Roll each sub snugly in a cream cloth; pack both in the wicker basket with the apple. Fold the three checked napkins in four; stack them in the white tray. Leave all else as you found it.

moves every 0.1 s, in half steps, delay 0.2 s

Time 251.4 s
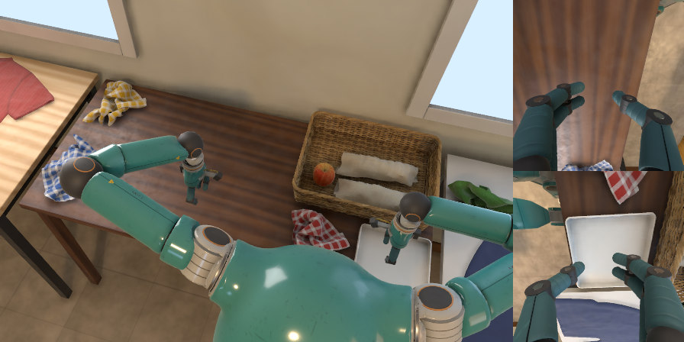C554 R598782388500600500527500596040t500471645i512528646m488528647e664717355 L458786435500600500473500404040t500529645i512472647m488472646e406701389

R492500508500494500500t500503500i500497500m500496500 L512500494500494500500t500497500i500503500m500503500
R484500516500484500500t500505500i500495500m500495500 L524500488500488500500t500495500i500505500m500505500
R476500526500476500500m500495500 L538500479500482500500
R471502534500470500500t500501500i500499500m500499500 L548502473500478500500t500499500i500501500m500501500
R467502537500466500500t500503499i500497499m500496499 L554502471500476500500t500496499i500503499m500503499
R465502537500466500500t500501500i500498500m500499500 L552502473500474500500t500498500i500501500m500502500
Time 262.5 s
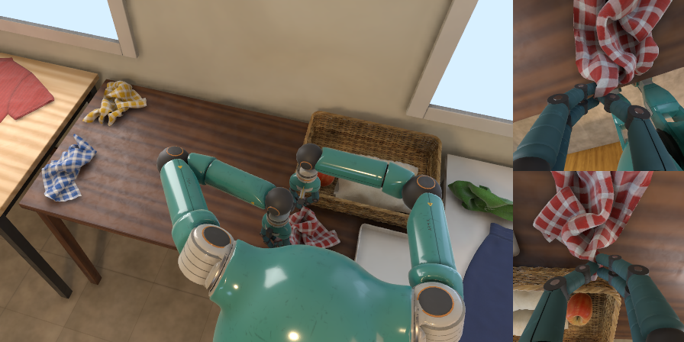C554 R539793433500600500402500520000t500491646i512505647m488505647e606729399 L517795399500600500578500438000t500506646i512494647m488495647e448737426

R538466483502534500500 L495462536502526500500
R534464483502534500500 L497462536502526500500
R532462485500534500500 L497460534502526500500
R532462485500534500500e532474489 L495460534502526500500
R530462486502534500500e532472489 L495460534504526500500
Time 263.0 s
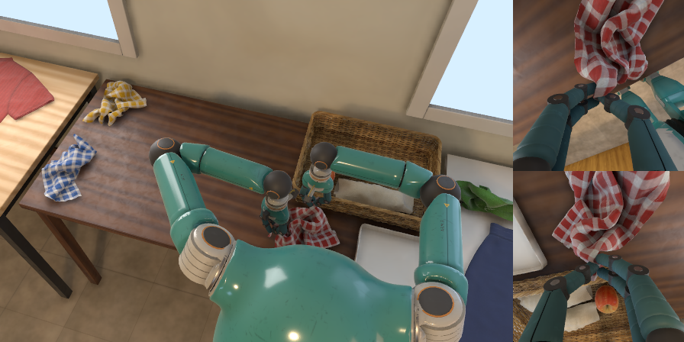C554 R548785429500600503411499546000t500491646i512504647m488505647e616725397 L516786407501600502564501423000t500506646i512494647m488495647e444727426

R528460486504534500500 L497458532506528500500
R526462488506534500500 L496458530506528502500
R524458490508534502500 L496456530508528502500e492462496
R522458488508534502500 L496456530508528502500
R522458488506532500500 L494456530508528502500
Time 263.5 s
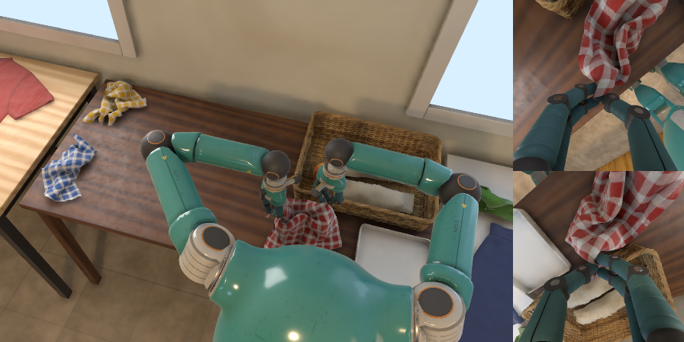C554 R555775426501600505428497569000t500491646i512504647m488505647e624719394 L515776415501600505544504411000t500506646i512494647m488495647e441719425

R520458488506532500500 L496456528508528500500
R520456490508534502500 L496454528508528500500
R520452490508534502500 L498450526508528502500
R520450490508532502500 L500450524508528502500
R520450490508532502500 L502446522510528502500
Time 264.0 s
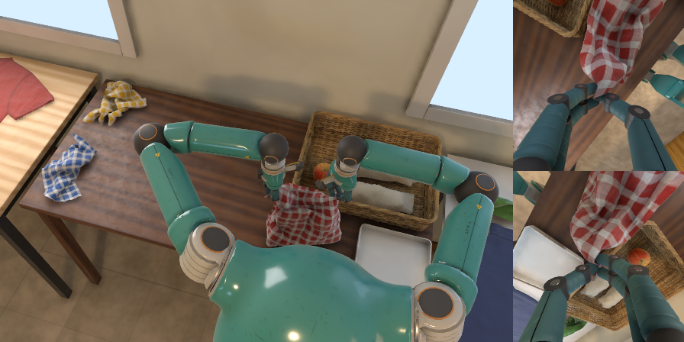C554 R561763422502599513456490589000t500492646i512504647m488505647e630712391 L514763424503599513517512402000t500506646i512494647m488495647e438710423

R518448490510532502500 L502446518510526502500
R518442492512532502500 L504442516512524502500
R518438490512530504500 L504440516514522502500
R518436490512530504500 L504436514514522502500
R516436492512528502500e510452482 L504436512512522502500
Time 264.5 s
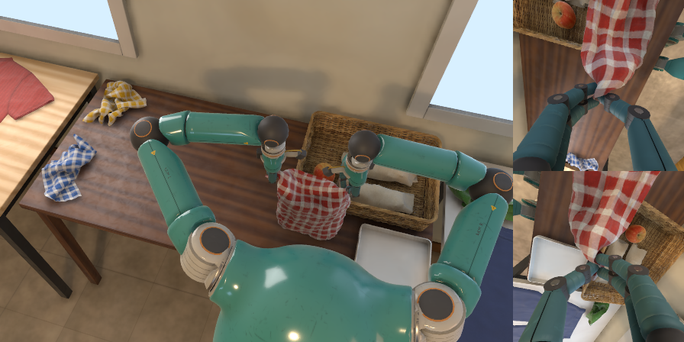C554 R566750420505598520481482597000t500492646i512504646m488505647e634704387 L514750429505598519494520402000t500506646i512494647m488495647e438704422

R512446494510524502500e508446480 L502446510510518502500
R510460496508518502500e506450480 L500460506508512502500
R504478498e504470486 L500480504504506500500e500486496
R502492500502502500500 L502492502
hold
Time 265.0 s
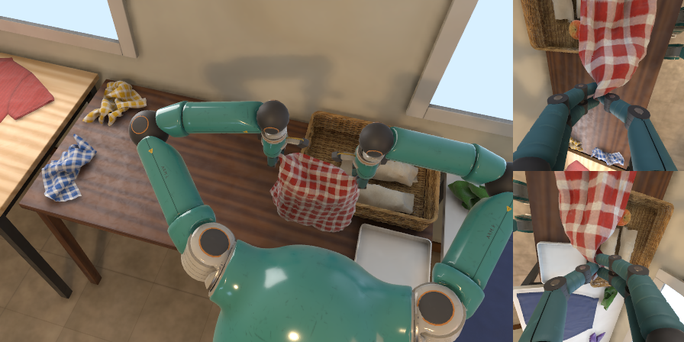C554 R571733418508595529507470595000t500492646i512504646m488505647e637691382 L515733433508595529475530408000t500506646i512494647m488495647e439698421

hold
hold
hold
hold
E499488
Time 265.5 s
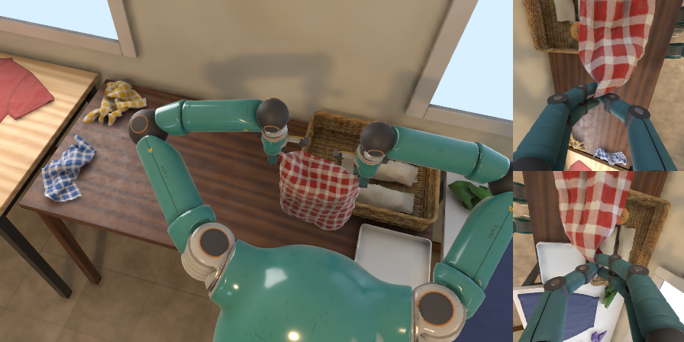C554 R571732418509595530509470595000t500492646i512504647m488505647e637690381 L515732433509595530475531408000t500506646i512494647m488495647e439697421

E498463
E495429
E493398
E492379
E492375
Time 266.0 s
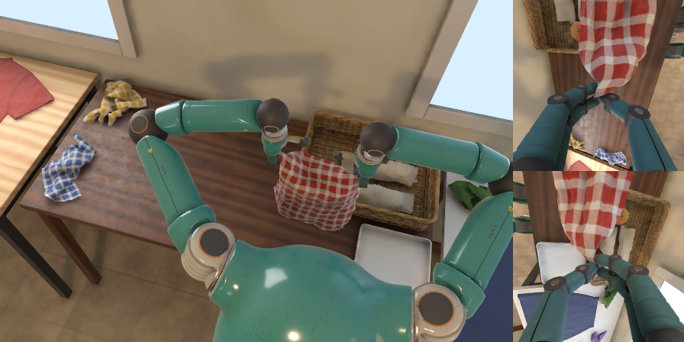C554 R571732418509595530508470595000t500492646i512504647m488505647e637690381 L515732433509595530475531408000t500506646i512494647m488495647e439697421

E493388
E495417
hold
hold
hold
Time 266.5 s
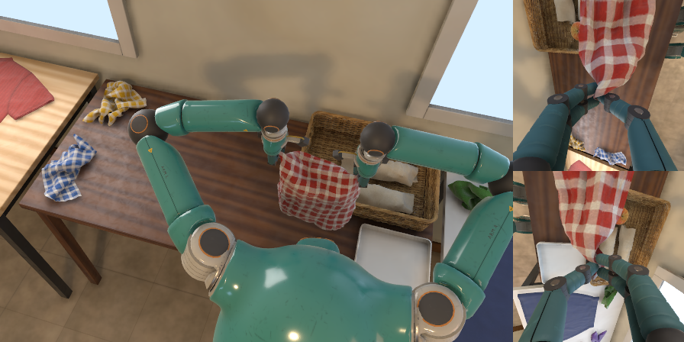C554 R571732418509595530508470595000t500492646i512504647m488505647e637690381 L515732433509595530475531408000t500506646i512494647m488495647e439697421

hold
hold
hold
hold
hold
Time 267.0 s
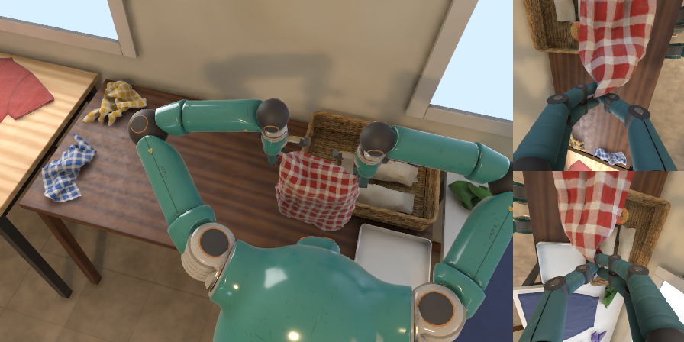C554 R571732418509595530508470595000t500492646i512504647m488505647e637690381 L515732433509595530475531408000t500506646i512494647m488495647e439697421

R502500498500502502500 L498500500
R504498498500504502500 L494500502
R506498498500506502500 L492498503
R508498497500506502500 L492498503
R510498497500508502500 L490498503
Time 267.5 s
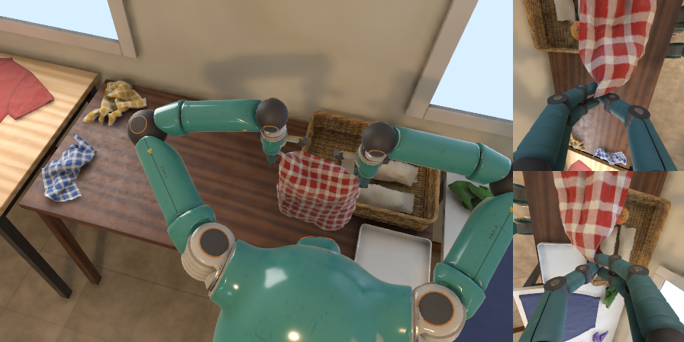C554 R571732417508595530510470595000t500492646i512504646m488505647e638690381 L515732433509595530475531408000t500506646i512494647m488495647e438697421

R512498499500508502500 L490498503
R508498499502506502500 L492498503
R506498498 L494498500
R504500498500502500500
R502500500
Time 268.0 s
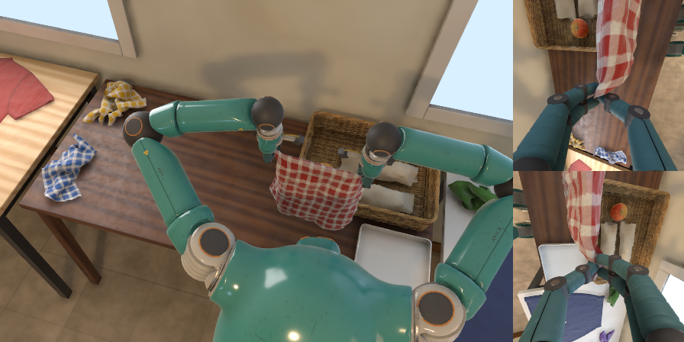C554 R573732417508595530516469594000t500492646i512504646m488505647e639690379 L512732434509595530475531408000t500506646i512494647m488495647e436697419

hold
hold
hold
hold
hold
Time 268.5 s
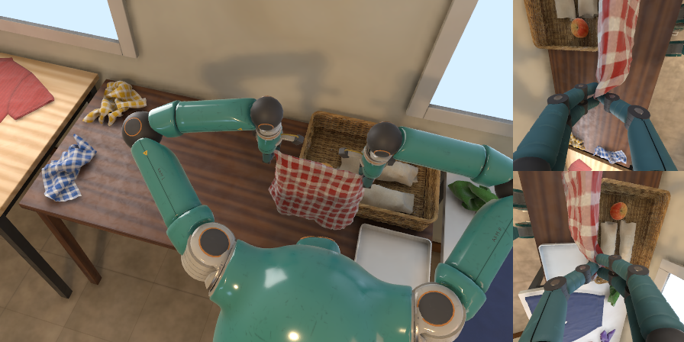C554 R574732417508595530517469594000t500492646i512504646m488505647e640690379 L512732434509595530475531408000t500506646i512494647m488495647e435696419

hold
E500504
E500523
E500554
E500588
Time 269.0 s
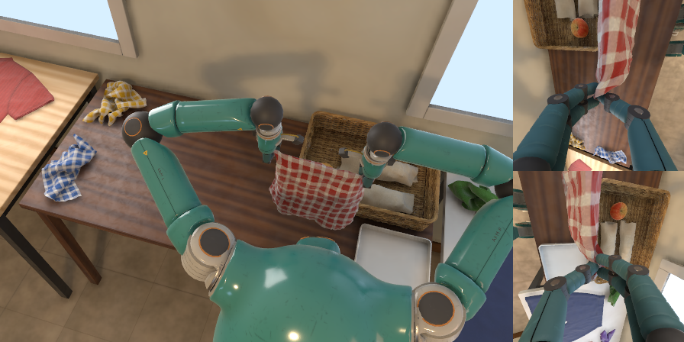C554 R574732417508595530517469594000t500492646i512504646m488505647e640690379 L512732434509595530475531408000t500506646i512494647m488495647e436696419

E500613
E500622
E500613
E500587
hold
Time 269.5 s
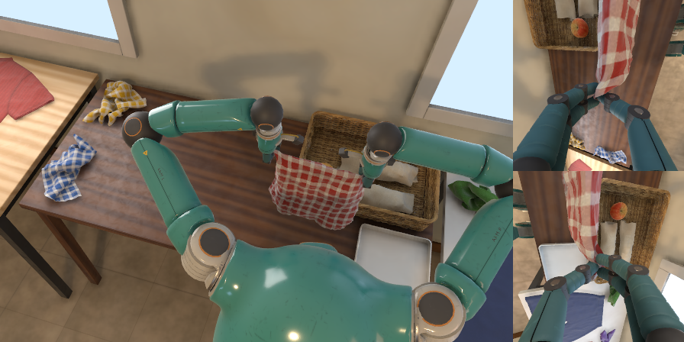C554 R574732417508595530517469594000t500492646i512504646m488505647e640690379 L512732434509595530475531408000t500506646i512494647m488495647e436696419

hold
hold
hold
hold
hold
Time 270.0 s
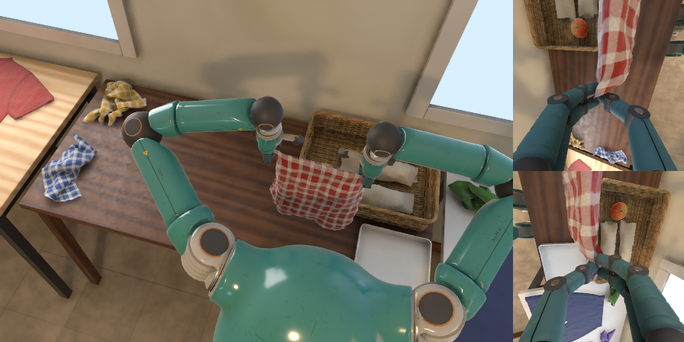C554 R574732417508595530517469594000t500492646i512504646m488505647e640690379 L512732434509595530475531408000t500506646i512494647m488495647e436696419

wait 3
R503506514 L505506514
R508514528 L508512530
R513522543500502500500 L513522543
R513526549 L513526549
R513530545500502502500 L513530547
R511530537500502502500 L511530537
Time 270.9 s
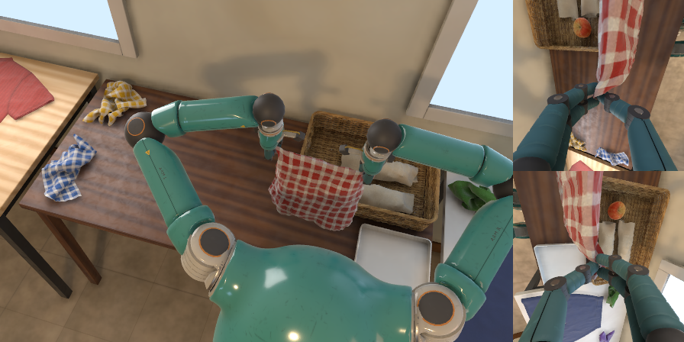C554 R575734422509595530518469593000t500492646i512504646m488505647e640692380 L514734439509595530474531408000t500506646i512494647m488495647e437699421

R508530526502504500500 L508530526
R503530514 L505528514
R500530504498502502500 L500532504498500500500
R498532496496500502500 L498532496496500500500
R497532490496500502500 L497532490496500502500
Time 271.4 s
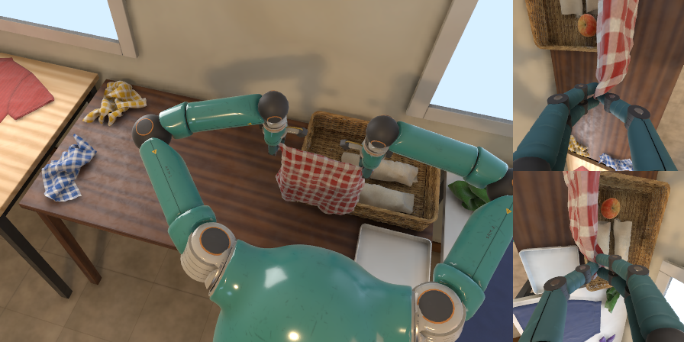C554 R578741431509595530520469593000t500492646i512504646m488505647e640697382 L516741448508595530475531408000t500506646i512494647m488495647e439704423

R497532486496500500500 L497532486496500502500
R497532484494500500500 L497532484494500500500
R495530482494500502500 L495530484494500500500
R495528482492500503500 L495528484494500502500
R495526480492500503500 L495526482492500503500
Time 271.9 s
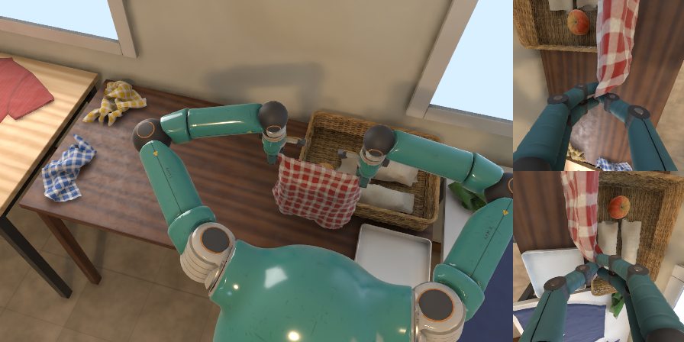C554 R577750429508596526521473594000t500492646i512504646m488505647e640702383 L516750446507596526474527407000t500506646i512494647m488495647e438708423

R495526478492500503500 L493526478492500503500
R494526476492500503500e502506500 L492526476492500503500
R492524474492500503500 L492524474492500503500e494502496
R492522474492500503500 L492524472490500503500
R492522472490500503500 L492522472492500503500
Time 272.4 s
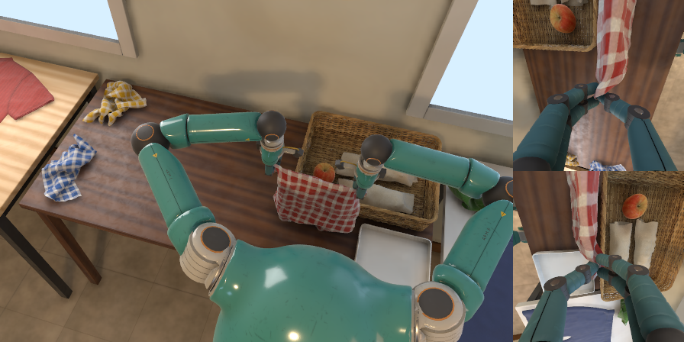C554 R576758423505598519522480596000t500492646i512504646m488505647e641706383 L514758440505598519474520406000t500506646i512494647m488495647e437711423

R492526470490500503500 L492526470490500503500
R492522470492500503500 L492522470492500501500
R492522470492500503500 L492522470492500501500
R492522470492500503500 L492522470492500503500
R492524470492500503500 L492522472490500503500
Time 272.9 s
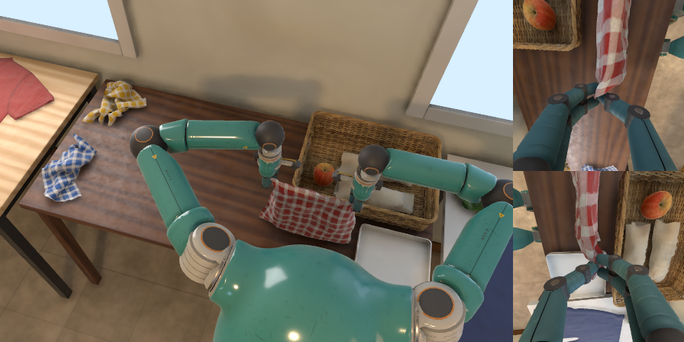C554 R573765415503599511522488597000t500492646i512504646m488505647e642709383 L512765432503599512473512404000t500506646i512494647m488495647e436712422

R492522472490500503500 L492522472490500503500
R492522472490500503500 L492522474492500503500
R492524472490500503500 L492524474490500503500
R494524472490500503500 L492524472490500503500
R494522474490500503500 L492522472490500503500
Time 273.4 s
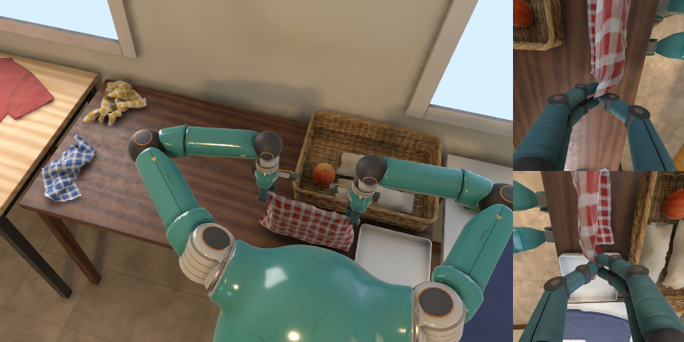C554 R571771407501600503522496597000t500492646i512504646m488505647e642713383 L510771425501600504473504404000t500506646i512494647m488494647e435715421

R492522474490500503500 L492522472490500503500
R492524472490500503500 L492524474490500503500
R492522472490500503500 L492524474490502503500
R492522472490500503500 L492522472490500503500
R492522472490500503500 L492522472490500503500
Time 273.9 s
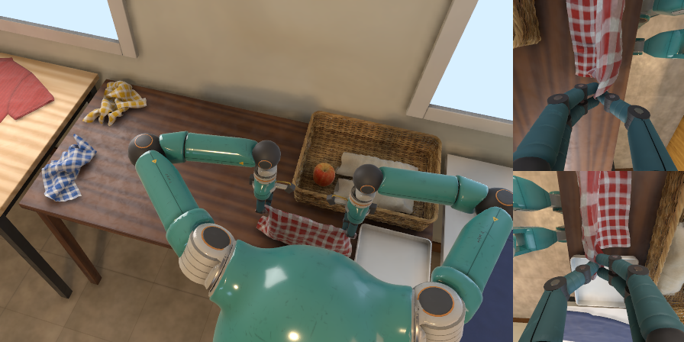C554 R569777400498600495522506597000t500492646i512504646m488505647e642718383 L507777417499600495473495404000t500506646i512494647m488494647e434719421

R492524472490500503500 L492522474490500503500
R494522474490500503500 L492522474490500503500
R495518480492500503500 L495518478492500503500
R495512484 L497512484494500502500
R497506492 L497506492
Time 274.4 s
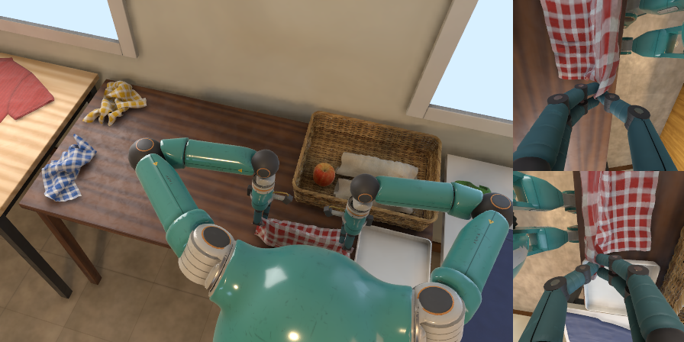C554 R567783393496599485522515596000t500492646i512504646m488505647e642723383 L505783410496599486473485405000t500506646i512494647m488494647e433723420

R500502498
R500500500498500500500
hold
hold
hold
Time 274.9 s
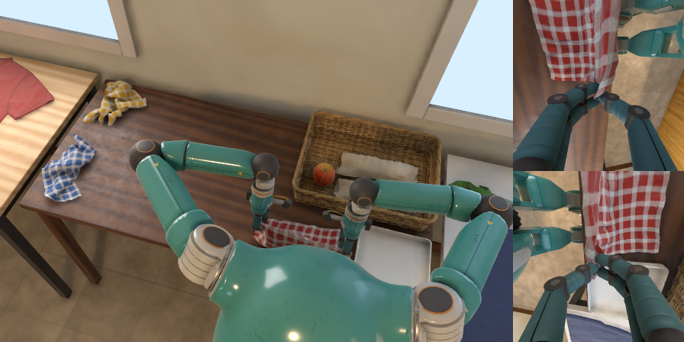C554 R566785390495599484522517596000t500492646i512504646m488505647e642725383 L505785407495598483474483405000t500506646i512494647m488494647e433724420

R500506500502498500500 L500506496502500500500
R502514500504498500500 L499514490502498498500
R502520498504496500500 L497522486504496498500
R502524498504496500500 L497524484506496500500e498506498
R502526498506496500500 L497526486506496500500e500508500
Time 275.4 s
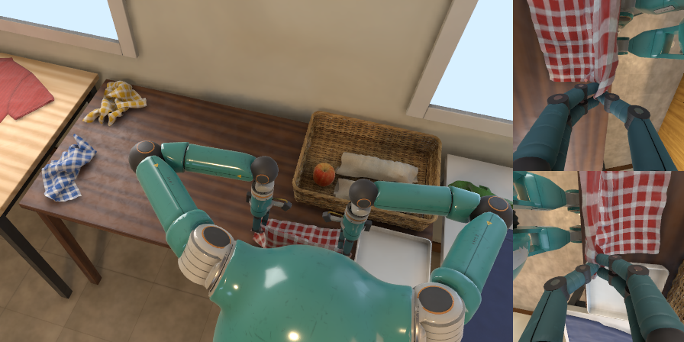C554 R567787391496599485521516596000t500492646i512504646m488505647e642725383 L505787406496599484474484405000t500506646i512494647m488494647e433725420

R502526500506496500500 L499526490506496500500
R500524500506496498500 L499526492506496500500
R500522500506496498500 L500522496506496498500
R500522502508496499500 L500520500506496498500
R503522508508496499500 L500520506506498498500
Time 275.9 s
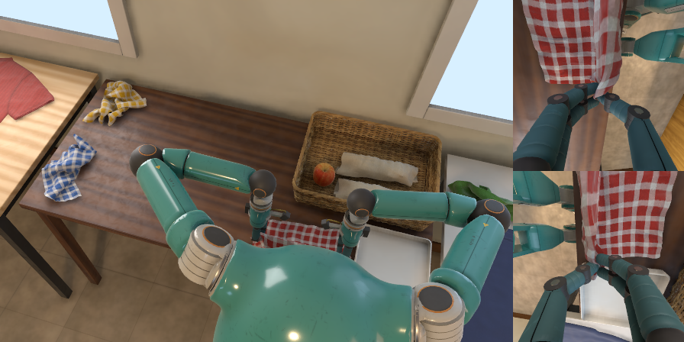C554 R567793390497599489518511598000t500492646i512504646m488505647e642729382 L504793404497599489478489403000t500506646i512494647m488494647e433728420

R503520516508496497500 L503520512508498497500
R505520520508498497500 L503520516508496497500
R506520524508498497500 L505520518508496497500
R508518526508498497500 L505518520508498497500
R506518528506496500500e498498502 L505518520508498499500
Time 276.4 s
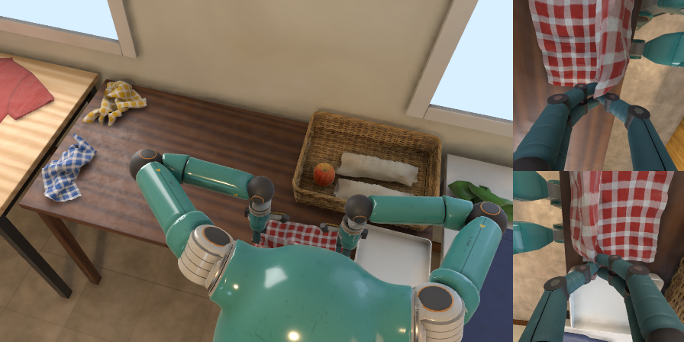C554 R568799394499600496514504599000t500492646i512504646m488505647e641732382 L505799406499600496481496402000t500506646i512494647m488494647e432731419

R506516528506496500500 L505518520508498499500
R508516528508498497500 L505516520506498498500
R506516524508498497500 L505514520506498498500
R506516524506498498500 L505514520506498498500
R506514524506498500500 L505516520506498498500
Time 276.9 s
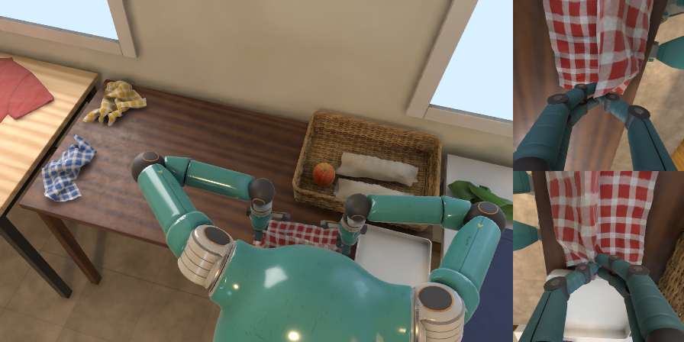C554 R570804402501600503512497599000t500492646i512504646m488505647e641732382 L506804412501600502483503402000t500506646i512494647m488494647e433734419

R506514524506500500500 L503514520506498498500
R506514524506500498500 L505514520506498498500
R504514524504498498500 L505514520
R506512524504498500500 L505512520504498500500
R505510522504498500500 L505508518504498500500
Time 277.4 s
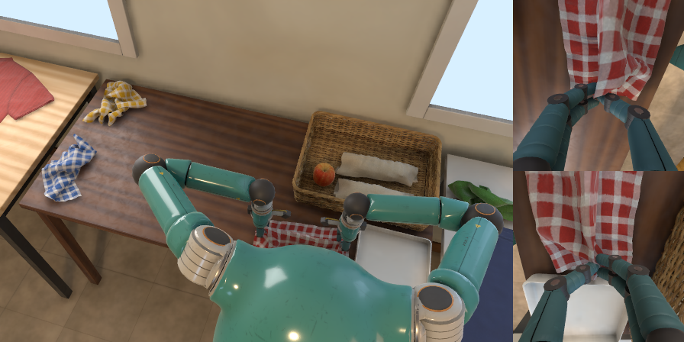C554 R571808408503600508511492599000t500492646i512504646m488505647e640734383 L508808417503600508484508402000t500506646i512494647m488494647e433736418

R505506516504500500500 L503506512504500500500
R501504508 L500504506
L500502502
R500500500
hold
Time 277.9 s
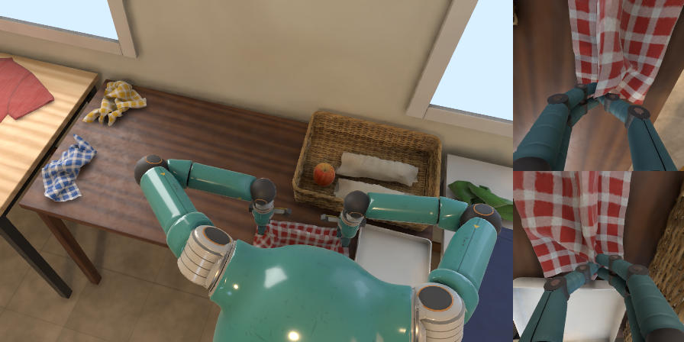C554 R572810412503599510510490599000t500492646i512504646m488505647e640735383 L509810421503599510485510402000t500506646i512494647m488494647e434738419

hold
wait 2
R503500508 L500500506
R503500518502500498500 L503500514502500498500
R506500526504500498500 L503500520504498498500
R506500530504500500500 L503500522504498498500
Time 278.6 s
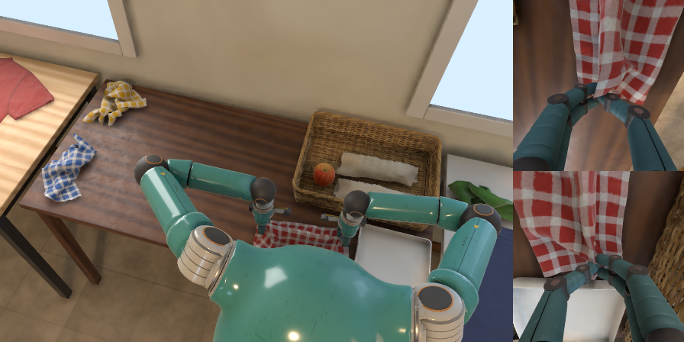C554 R572810413503599510510490599000t500492646i512504646m488505647e640735383 L509810421503599510485510402000t500506646i512494647m488494647e434738419

R506500530506500500500 L503500520506498498500
R506500524506498498500 L503500518
R503500518506500498500 L501500512504498500500
R503500512 L503500510506500500500
R500502506504500500500 L500502504506500498500
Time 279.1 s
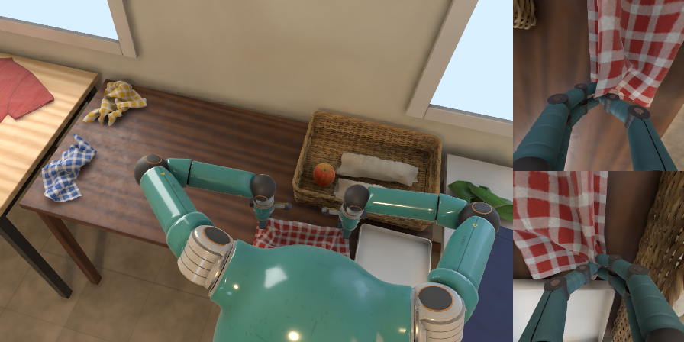C554 R574810420504599515509485598000t500492646i512504646m488505647e639735384 L510810427504599514487515402000t500506646i512494647m488494647e434737419

R500504502 L500504500
R500508498504500500500 L498508498502500500500
R500512496 L500514496504500500500
R499516492504500498500 L500518494
R499518490 L497518492
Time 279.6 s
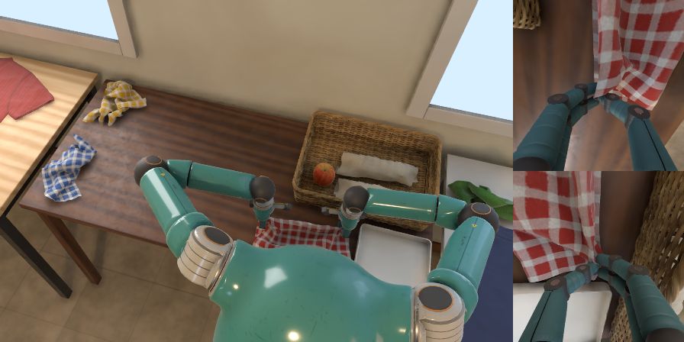C554 R574810422505598518510482598000t500492646i512504646m488505647e638735384 L510810428505598518487518403000t500506646i512494647m488494647e434738418

R497516490 L497516492502500500500
R497512492e500500500 L500512494
R500506496502500500500 L500506496
hold
hold
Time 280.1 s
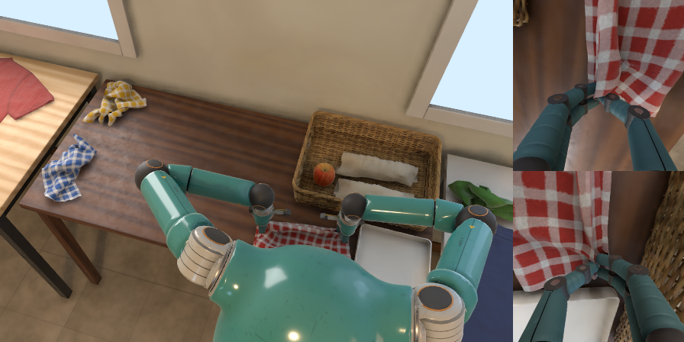C554 R574815419506598520509480597000t500492646i512504646m488505647e638738383 L509815426505598520487520403000t500506646i512494647m488494647e434741417

hold
Rt500507497 Lt500491496m500506497
Rt500502498i500501499m500498498 Lt500497497i500502498m500501498
Rt500493499i500510500m500509499 Lt500508499i500492499m500492499
Rt500487500i500516500m500516499 Lt500515500i500486500m500486500
Rt500486501i500515501m500516500 Lt500517500i500485500m500484500
Rt500491501 Lt500511500i500490500m500489500
Lm500495500
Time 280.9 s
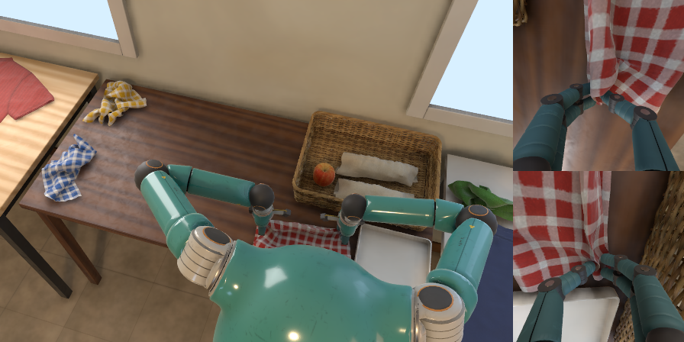C554 R574815419506598520510479597013t500484645i512514646m488513646e638737383 L509815426505598520487520403012t500515646i512486646m488486646e434741417

Lt500501500
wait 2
R500498500498500500500 L500498500
R500494502 L500494502
R502490504498500500500 L498488504498500500500
R504484502496500502500 L498482504496500500500
